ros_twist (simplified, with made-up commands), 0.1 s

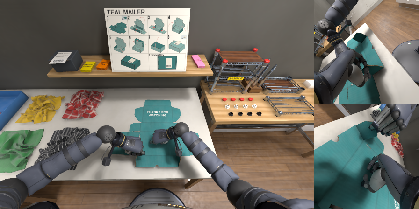R 429 -10 -1, 15 1 -99, -2 100 1, 8, tips 17 31 107, 18 64 107, 6 43 74, -10 40 66, -21 39 59. L 341 106 62, -3 0 -100, -1 100 0, 0, tips 19 -39 106, 20 -53 107, 6 -45 63, -10 -42 56, -22 -41 51. Base. Head 0 50. Camera 123 0 736, 64 0 -77, 0 -100 0

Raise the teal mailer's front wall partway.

right_twist: {linear: {x: 0.000, y: 0.000, z: 0.000}, angular: {x: 0.00, y: 0.00, z: 0.00}}
right_gripper: {position: 0.017}
right_thumb: {thumb_x: 0.000, thumb_y: 0.000, thumb_z: 0.000}
right_index: {index_x: 0.000, index_y: 0.000, index_z: 0.000}
right_middle: {middle_x: 0.000, middle_y: 0.000, middle_z: 0.000}
right_ring: {ring_x: 0.000, ring_y: 0.000, ring_z: 0.000}
right_little: {little_x: 0.000, little_y: 0.000, little_z: 0.000}
left_twist: {linear: {x: 0.117, y: 0.006, z: -0.032}, angular: {x: -0.01, y: 0.08, z: -0.01}}
left_gripper: {position: 0.000}
left_thumb: {thumb_x: 0.000, thumb_y: 0.000, thumb_z: 0.000}
left_index: {index_x: 0.000, index_y: 0.000, index_z: 0.000}
left_middle: {middle_x: 0.000, middle_y: 0.000, middle_z: 0.000}
left_ring: {ring_x: 0.000, ring_y: 0.000, ring_z: 0.000}
left_little: {little_x: 0.000, little_y: 0.000, little_z: 0.000}
cmd_vel: {linear: {x: 0.000, y: 0.000}, angular: {z: 0.00}}
head: {pan: 0.00, tilt: 0.00}
